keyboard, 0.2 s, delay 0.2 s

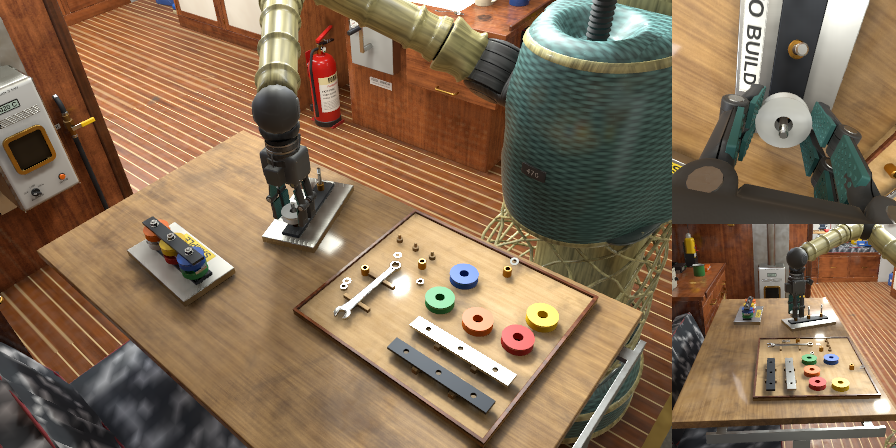R -153 735 927, 0 100 0, 87 0 -49, 48. Camera 1653, -6 64 76, 100 9 0

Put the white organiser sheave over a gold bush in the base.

> a1 x6
